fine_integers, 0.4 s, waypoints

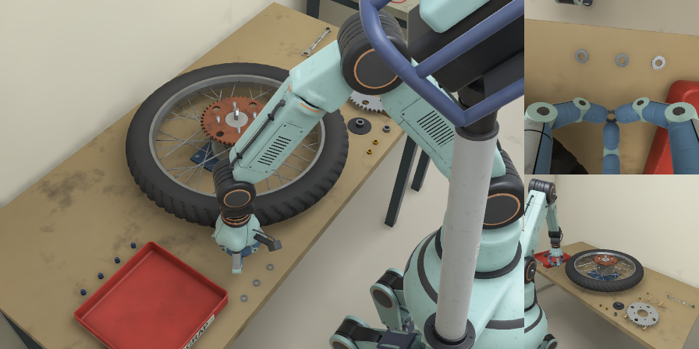R 315 307 43, 0 0 -100, 35 94 0, 11, tips 0 -14 132, 12 6 132, -12 7 132. Base. Camera -168 777 1083, 44 -49 -75, -76 -66 -1
31533,30670,4301,5615,30877,-63,1090,0,-1360,13229,1151,631,13228,-1197,652,13237,0,0,0

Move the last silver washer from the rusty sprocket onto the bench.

31276,30938,-51,5532,30881,-72,0,0,-1115,13005,704,401,12917,-696,374,12919,6,8,2
